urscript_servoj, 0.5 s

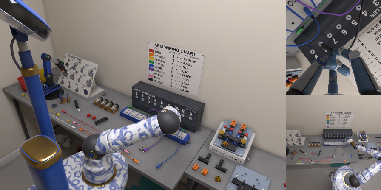R joints 63 60 63 118 5 -21 -75, 659 -27 988, 83 28 -48, 38 34 86, 12, tips 0 28 102, 6 2 144, -7 2 144. Torso joints 570. Base. Camera -380 -597 1841, 67 52 -53, 62 -79 1
servoj([1.0985, 1.0394, 1.1023, 2.0617, 0.0879, -0.3618, -1.3157])
rq_move(233)
set_thumb([0.000, 0.028, 0.102])
set_index([0.006, 0.002, 0.144])
set_middle([-0.007, 0.002, 0.144])
set_torso([0.570])
set_base([0.000, 0.000, 0.0000])

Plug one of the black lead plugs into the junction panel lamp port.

servoj([1.1732, 1.4973, 1.1169, 1.8888, -0.1918, -0.3309, -1.3097])
rq_move(255)
set_index([-0.004, 0.001, 0.138])
set_middle([0.003, 0.001, 0.139])
set_base([0.000, 0.000, 0.0001])
